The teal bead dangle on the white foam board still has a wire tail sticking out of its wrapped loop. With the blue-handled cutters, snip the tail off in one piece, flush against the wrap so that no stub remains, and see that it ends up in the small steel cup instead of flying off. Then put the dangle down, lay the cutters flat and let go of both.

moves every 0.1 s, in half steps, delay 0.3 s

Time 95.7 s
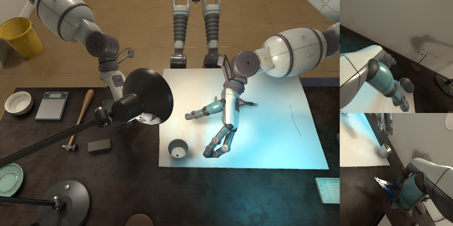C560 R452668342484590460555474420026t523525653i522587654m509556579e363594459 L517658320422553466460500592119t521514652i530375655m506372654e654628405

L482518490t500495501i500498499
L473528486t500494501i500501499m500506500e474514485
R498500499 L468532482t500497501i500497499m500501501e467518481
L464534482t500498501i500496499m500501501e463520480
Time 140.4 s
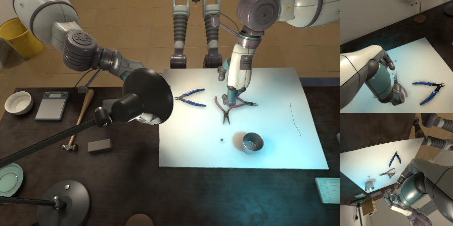C560 R488634351589505456526575561008t521538653i523578655m509555592e368585449 L537650357479596519491479597029t524476633i525408635m509445593e657582406

R439520465484512522500t500488500i498511500e492500518 L434542533481508483500e400498449
R440518468484512522500t500489500i499511500e489514519 L444542528484506487500
R438516467484514522500t500488500i500511500 L458542521491504492500
R436514466485514520500t500488500i500511500 L468540513
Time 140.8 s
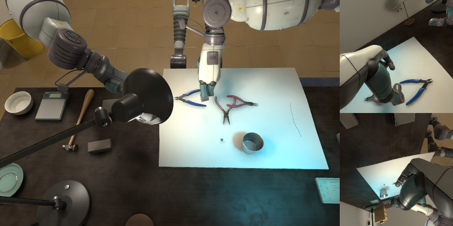C560 R472639342583514446516587547024t521527653i522589655m509555592e366586453 L520660365495600502497498600029t524476633i525408635m509445593e637580393

R437512469483514519500t500488500i500512500 L475542509
R439514470483514519500t500488500i500512500 L476540509
R449512476487510516500t500489500i500511500 L482532507
R463508484493508510500t500489500i500511500e496514509 L487522505e483510493
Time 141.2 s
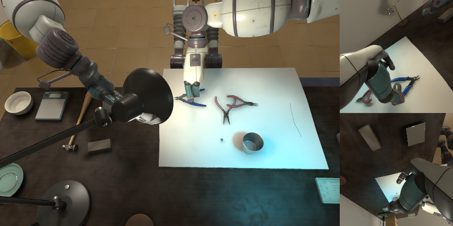C560 R460642335576518438507593536042t521515653i522601655m509555592e364588457 L511668368500600496499504600029t524476633i525408635m509445593e622583385

R483504493496506505500t500491500i500509500 L495512502
R496502498
R501498498 L500500500
hold
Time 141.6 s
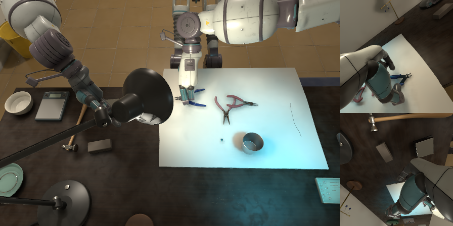C560 R448644329570520431499596527064t521501653i521616655m509555592e363590460 L507675370500600497499503600029t524476633i525408635m509445593e616588383

hold
hold
hold
L500504500
L500508500
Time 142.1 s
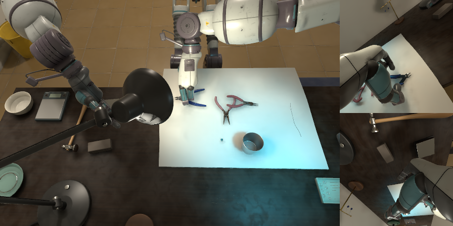C560 R448645329569519430499597526072t521495653i521621655m509555592e363591460 L507676370500600497499503600029t524476633i525408635m509445593e616588383

L501510498
L501510498
L500510500
L500510500
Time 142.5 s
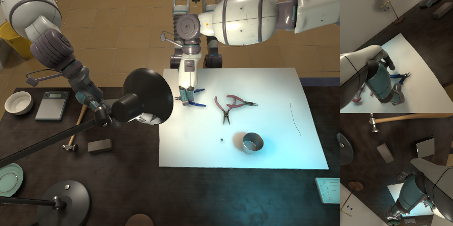C560 R448645329569519430499597526072t521495653i521621655m509555592e363590460 L507677370500600497499503600029t524476633i525408635m509445593e616589383

L500510500
L500510500
L500510500
L500510500
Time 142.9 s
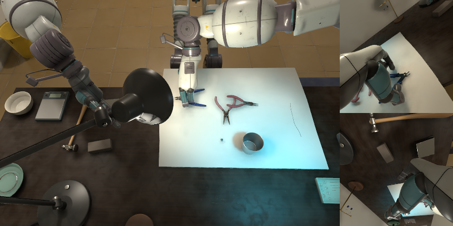C560 R448645329569519430499597526072t521495653i521621655m509555592e363590460 L507679370500600497499503600029t524476633i525408635m509445593e616590382

L502510501
L502510501e500502500
L500510500e498500499
L498510499e496502498
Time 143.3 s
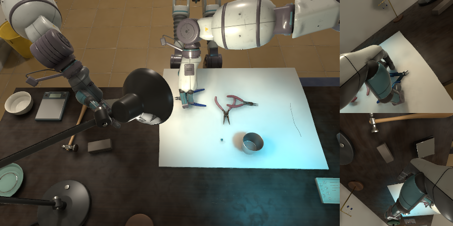C560 R448645329569519430499597526072t521495653i521621655m509555592e363590460 L507681370500600497499503600029t524476633i525408635m509445593e615592382

L500510500
L500500500
hold
hold
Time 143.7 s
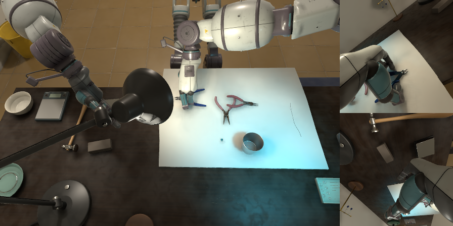C560 R448645329569519430499597526072t521495653i521621655m509555592e363590460 L507683370500600496499504600029t524476633i525408635m509445593e615593382

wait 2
Li499500500
Lt501498500i500502500
hold
L500502500t501496500i501504499m500500496
Lt500495499i501505499
Lt500496499i500503499
Lt499501501i499498501m500500503
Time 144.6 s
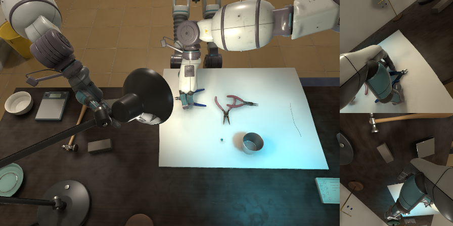C560 R448645329569519430499597526072t521495653i521621655m509555592e363590460 L507683370500600497499503600027t524475633i525409635m509445593e615593382

Lt500501501i500501501m500500504
L500502500t500502501i500500501
Lt500499500i500503500m500500499
Lt500496499i501505499m500501496
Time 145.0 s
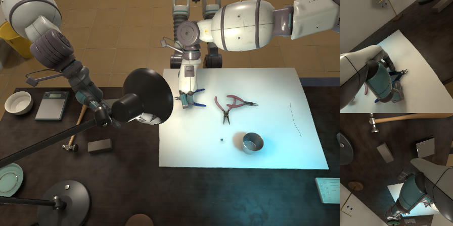C560 R448645329569519430499597526072t521495653i521621655m509555592e363590460 L507683370500600497499503600022t524471632i525412634m509446589e615593382

hold
Lm500500496
Lt500496500m500500496
Li500504499m500500496
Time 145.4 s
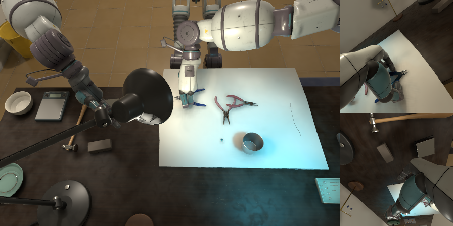C560 R448645329569519430499597526072t521495653i521621655m509555592e363590460 L507683370500600497499503600020t524471633i525414635m509446590e615593382

Lm500500496
L501502498
Lt500496499m500500496
hold
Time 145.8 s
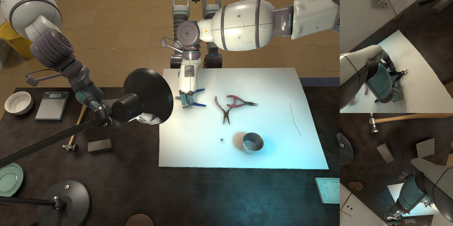C560 R448645329569519430499597526072t521495653i521621655m509555592e363590460 L507683370500600497499503600020t524470633i525414635m509446585e615593382

Li501505499m500499497
hold
hold
Lt500496499m500499498
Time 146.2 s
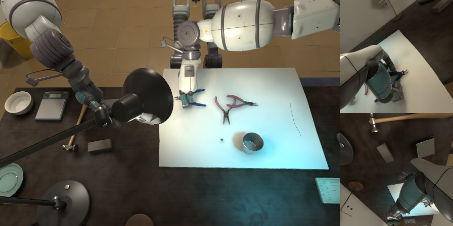C560 R448645329569519430499597526072t521495653i521621655m509555592e363590460 L507683370500600497499503600019t524470633i525414635m509446581e615593382

hold
hold
hold
R502500501 L500494500
R506500502 L500484500
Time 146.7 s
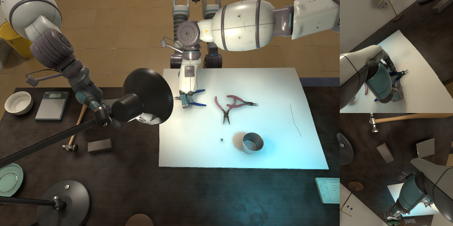C560 R448645329569519430499597526072t521495653i521621655m509555592e363590460 L507683370500600496499504600020t524470633i526415635m509444578e615593382

R507500505 L500470500m500500501
R508498508 L500462500t500498500i500503499m500500502
R508498508 L502464494505496504500m500501504e512476507
R508500506 L505468489510490507500m500501505
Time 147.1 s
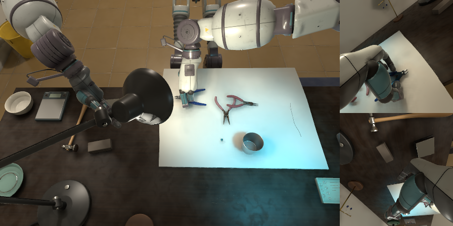C560 R448645329569519430499597526072t521495653i521621655m509555592e363590460 L507681370500600496499504600019t524469633i526415635m509444578e616592382

R511502505 L511470481515484511500t500498499
R510502507 L514476478520482515500
R510498507 L515476474521480518500
R508498506 L513476475519480517500
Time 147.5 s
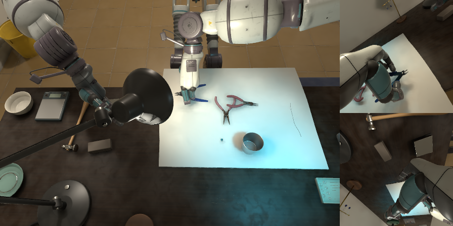C560 R450645330568519430499597526072t521495653i521621655m509555592e363590461 L508673368497600501494498600019t524470634i525415636m509445583e618588384

R508498506 L512476477519478517500
R508500506 L514478478520478515500m500500501e531502513
R508500506 L515478476520480515500
R510500507 L513476475521480518500
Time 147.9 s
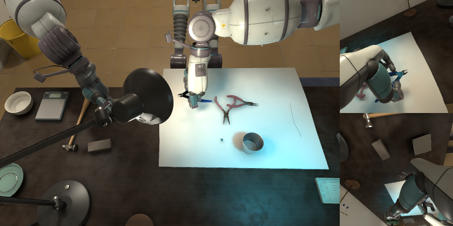C560 R452644332568519430499597526072t521495653i521621655m509555592e362590461 L510667364483597514480482596019t524470634i525415636m509445584e627590387

R510500507 L514478478521480518500
R508498506 L515478476520480515500
R508498506 L514480478520478515500
R508500506 L515478476520478515500
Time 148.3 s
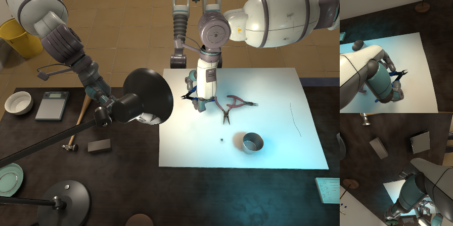C560 R454644333568519430499597526072t521495653i521621655m509555592e363590461 L512663360469592524470467589019t524470633i525415636m509445585e634591390

R510500507 L515478476519480517500
R514500508 L514480478521480518500
R518500508 L513484480522480516500e519510511
R524500506 L511488479520480515500e518510510
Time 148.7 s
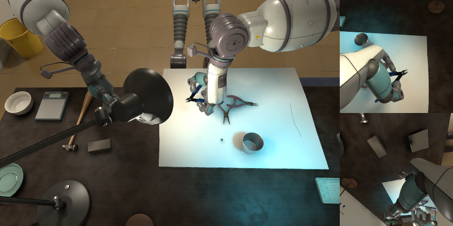C560 R456644334568519430499597526072t521495653i521621655m509555592e362590461 L515657354452582532460448576019t524470633i525415636m509445585e640594392

R533500505 L509490478519478517500e516516509
R541500507 L508496477519478517500
R545500506e509486478 L508500477519480517500
R546500504e514480473 L508500477522480516500
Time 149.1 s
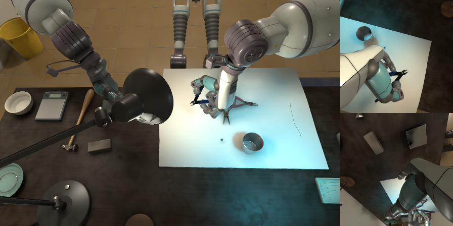C560 R461644336568519430499597526072t521495653i521621655m509555592e363589460 L517653350438570535457432560019t524470633i525415636m509445585e644597395

R548502505 L508498477522478516500
R548502505 L509502480519478517500
R548498505 L507496479519480517500
R549500508e512498472 L506500481520480515500
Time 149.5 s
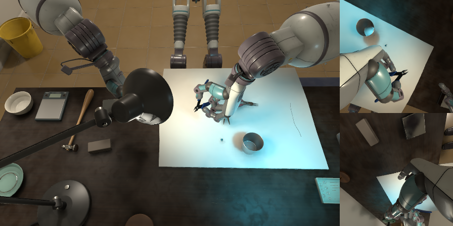C560 R471644337569519430499597526072t521495653i521621655m509555592e365586455 L518652345424556534458419541019t524470633i525415636m509445585e647602396

R548500505e513504471 L507498479519478517500
R548500505e515500470 L507498479519478517500
R550502506e515496470 L507502479521480518500
R550500506 L506500481521480518500
